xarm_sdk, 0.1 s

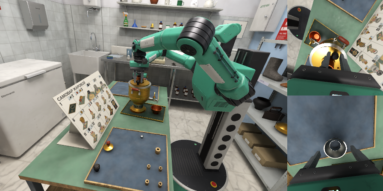R 563 -237 89, 0 0 -100, -98 21 0, 102. L 571 48 246, 0 0 -100, 99 17 0, 31. Base. Camera 557 852 541, -3 -90 -44, -100 0 8
right.set_servo_cartesian([563.1, -236.9, 88.8, 179.8, 0.1, -102.1])
right.set_gripper_position(789)
left.set_servo_cartesian([570.7, 48.4, 245.8, -179.8, 0.0, 99.8])
left.set_gripper_position(237)
base.move(0.0, 0.0, 0.0)

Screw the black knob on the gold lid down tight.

right.set_servo_cartesian([562.9, -236.7, 89.0, 179.9, 0.1, -102.1])
left.set_servo_cartesian([571.2, 48.4, 245.9, -180.0, 0.4, 99.8])
left.set_gripper_position(160)
